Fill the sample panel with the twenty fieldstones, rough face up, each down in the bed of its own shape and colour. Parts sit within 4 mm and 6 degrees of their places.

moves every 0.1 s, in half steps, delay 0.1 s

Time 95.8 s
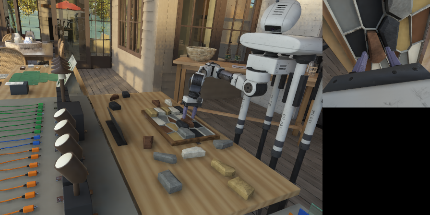C520 R551628557489599498410489457053e593568641

R454470581501506496500
R439480608499506496500e549496525
R432490625499506496500e548498523
R431494629501508496500
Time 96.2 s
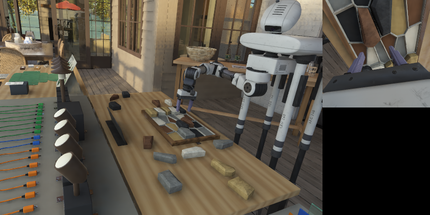C520 R542622572491600498409491459071e601566646

R429498628501508496500
R428500628501508496500e507506504
R429502630503508495500e498500499
R429502630503508495500e487500495
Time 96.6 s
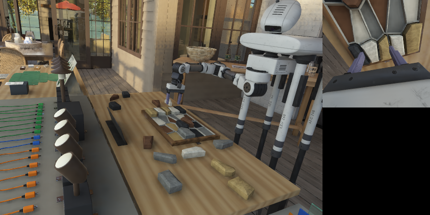C520 R526621602495600498406495465071e606568648

R428504628503508497500e476504490
R428508626503508497500e465500483
R434514617503506497500e454508478
R440516604503506497500e455508474
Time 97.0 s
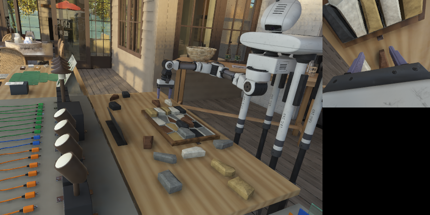C520 R511623628499600499405499470071e600569645

R457512571e466504479
R475508539502502501500
R488502513
hold
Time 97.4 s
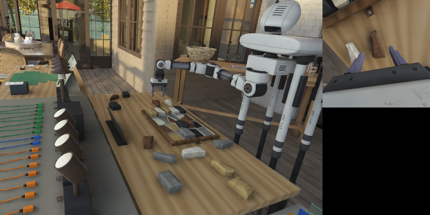C520 R504625641500600500404500472071e594570642

hold
hold
R500500500
hold
